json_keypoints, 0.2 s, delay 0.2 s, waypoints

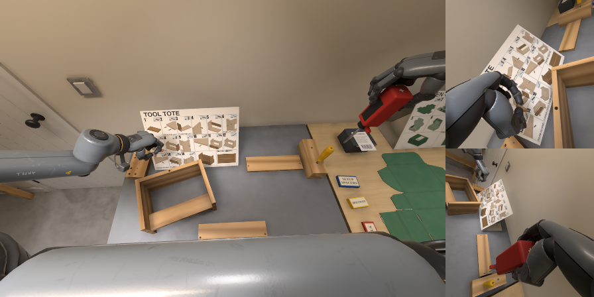R 419 -421 493, 2 -3 -100, 68 73 -1, 36, tips 9 20 123, 26 72 124, 6 73 124, -14 43 57. L 465 249 215, 5 -2 -100, -78 62 -5, 0, tips 17 -36 107, 25 -54 108, 6 -45 64, -14 -43 57. Base. Head -2 58. Camera 119 -4 783, 53 -2 -85, -4 -100 0
{"right": {"points": [416.2, -416.9, 613.1, 399.7, -441.4, 493.5, 437.8, -400.3, 492.9], "thumb": [9.2, 19.7, 122.5], "index": [25.8, 71.6, 124.4], "middle": [5.6, 72.9, 124.1], "ring": [-13.6, 42.8, 56.7]}, "left": {"points": [459.3, 251.4, 334.9, 457.1, 255.4, 214.6, 472.7, 242.9, 215.6], "thumb": [16.9, -35.8, 107.3], "index": [24.6, -54.0, 108.4], "middle": [5.6, -45.2, 63.7], "ring": [-13.5, -42.7, 56.7]}, "base": [0.0, 0.0, 0.000], "head": [-0.043, 1.008]}

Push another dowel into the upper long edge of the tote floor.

{"right": {"points": [415.9, -415.1, 613.8, 404.5, -435.0, 494.1, 433.0, -404.1, 493.6], "thumb": [17.9, 61.6, 107.6], "index": [23.9, 48.5, 117.3], "middle": [5.6, 50.0, 113.7], "ring": [-13.3, 41.8, 56.7]}, "left": {"points": [428.8, 223.0, 283.1, 426.1, 226.1, 162.7, 442.2, 214.3, 163.7], "thumb": [18.9, -38.8, 106.3], "index": [24.6, -50.0, 106.4], "middle": [5.6, -45.2, 64.6], "ring": [-13.5, -42.7, 56.6]}, "base": [-0.1, 0.0, 0.000], "head": [-0.046, 1.002]}
